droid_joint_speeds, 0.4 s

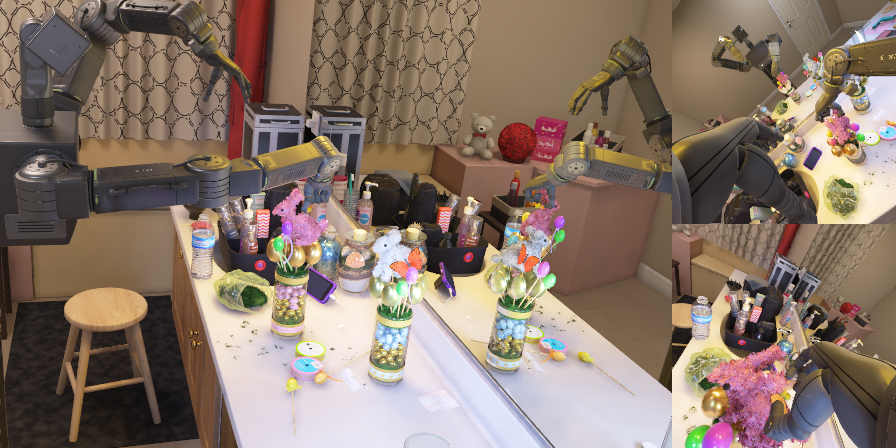R joints 93 2 -84 27 -64 71 144, 660 16 355, -17 8 -98, 47 88 -1, 18, tips 14 18 91, 14 60 92, 6 36 61, -8 34 55, -18 33 49. L joints 160 34 -124 102 115 -72 56, 470 131 599, 0 0 -100, -100 0 0, 81, tips 13 10 103, 18 -89 104, 3 -90 105, -11 -90 102, -24 -88 86. Torso joints 824. Camera 157 -1580 978, 32 87 -36, 95 -30 10

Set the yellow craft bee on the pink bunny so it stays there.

[-0.01, 0.05, -0.01, 0.10, -0.01, -0.03, 0.05, 0.80, 0.000, 0.000, 0.000, 0.000, 0.000, 0.000, 0.000, 0.000, 0.000, 0.000, 0.000, 0.000, 0.000, 0.000, 0.000, 0.00, 0.00, 0.00, 0.00, 0.00, 0.00, 0.00, 0.00, 0.000, 0.000, 0.000, 0.000, 0.000, 0.000, 0.000, 0.000, 0.000, 0.000, 0.000, 0.000, 0.000, 0.000, 0.000, 0.000]
